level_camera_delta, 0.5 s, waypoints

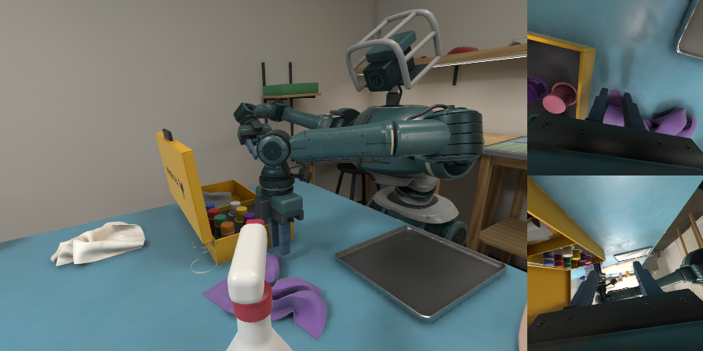R -5 186 868, 34 58 -74, 91 0 42, 60. L 17 307 511, 0 100 0, 47 0 -88, 26. Base. Camera 338, -2 29 96, 100 6 0

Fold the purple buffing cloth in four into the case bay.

R500500500 L499497499500499499506
